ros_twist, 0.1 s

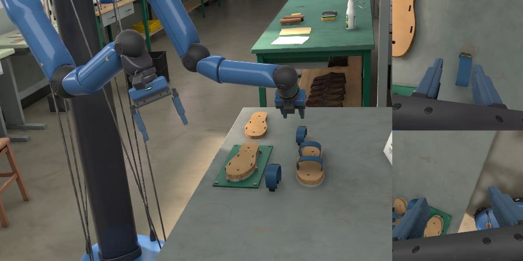R 593 21 274, 30 17 -94, -22 -94 -24, 94. L 372 565 114, -47 44 -76, 69 73 0, 47. Base. Camera 1748 -392 741, -85 37 -37, 43 90 -10

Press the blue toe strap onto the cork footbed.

right_twist: {linear: {x: 0.000, y: 0.000, z: 0.000}, angular: {x: 0.00, y: 0.00, z: 0.00}}
right_gripper: {position: 0.094}
left_twist: {linear: {x: -0.007, y: 0.088, z: -0.057}, angular: {x: 0.04, y: 0.05, z: -0.02}}
left_gripper: {position: 0.047}
cmd_vel: {linear: {x: 0.000, y: 0.000}, angular: {z: 0.00}}
